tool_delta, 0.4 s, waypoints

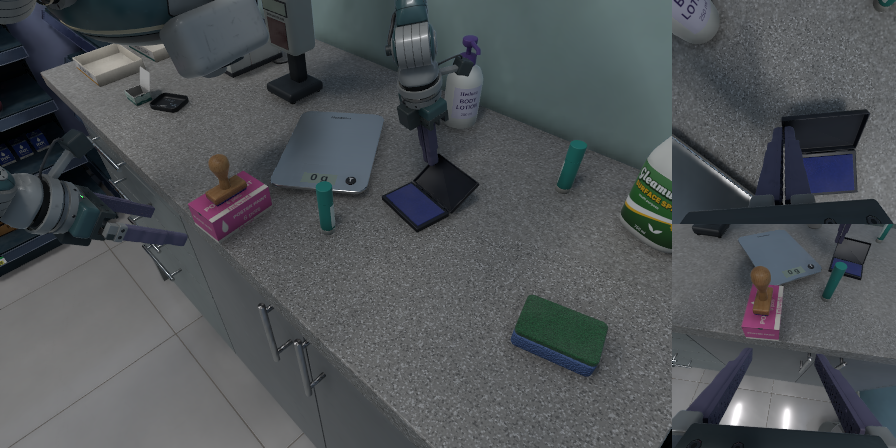R -285 455 486, 48 72 50, 72 0 -69, 80. L 142 517 701, 20 97 12, 51 0 -86, 2. Camera 569, -4 69 72, 100 6 0

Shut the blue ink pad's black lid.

R500500500500499500500 L490499486496548509498
